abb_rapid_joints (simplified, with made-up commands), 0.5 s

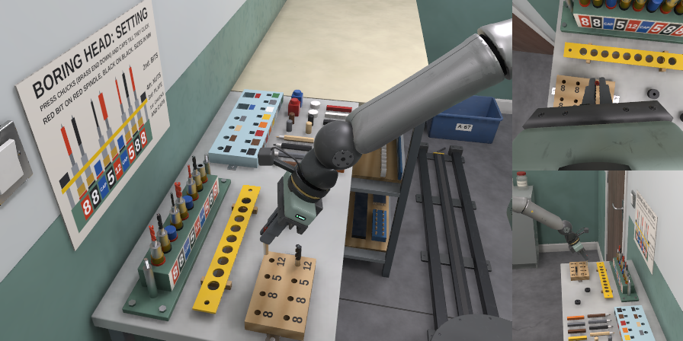R joints -44 38 -24 92 15 24 5, 648 276 936, 49 10 -87, 20 -98 0, 6. Torso joints 482. Base. Camera 527 861 1515, 19 -79 -59, -97 -22 -2
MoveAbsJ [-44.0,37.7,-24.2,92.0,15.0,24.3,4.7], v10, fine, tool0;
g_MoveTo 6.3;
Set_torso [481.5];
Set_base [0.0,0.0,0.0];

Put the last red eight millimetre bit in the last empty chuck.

MoveAbsJ [-29.9,43.5,-23.5,75.7,18.4,34.8,-1.5], v300, fine, tool0;
g_MoveTo 0.3;
Set_torso [480.7];
Set_base [0.0,0.2,0.0];
